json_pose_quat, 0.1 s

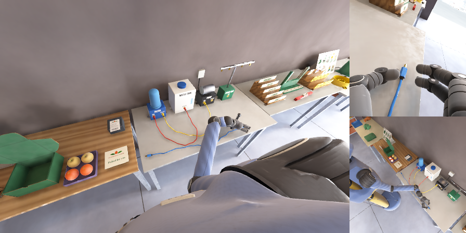R 459 -809 52, -5 -81 -58, -96 -13 26, 32, tips 0 -28 159, 15 26 160, -15 27 160. Base. Head -24 49. Camera 124 -37 889, 60 -26 -76, -41 -91 0
{"arm": {"position": [0.459, -0.809, 0.052], "rotation": [0.378, 0.707, -0.540, 0.257], "gripper": 0.032, "thumb": [0.000, -0.028, 0.159], "index": [0.015, 0.026, 0.160], "middle": [-0.015, 0.027, 0.160]}, "base": [0.000, 0.000, 0.000], "head": [-0.418, 0.856]}

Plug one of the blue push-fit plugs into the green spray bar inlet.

{"arm": {"position": [0.460, -0.812, 0.048], "rotation": [0.377, 0.707, -0.539, 0.257], "gripper": 0.025, "thumb": [0.000, -0.023, 0.158], "index": [0.015, 0.021, 0.160], "middle": [-0.015, 0.022, 0.160]}}
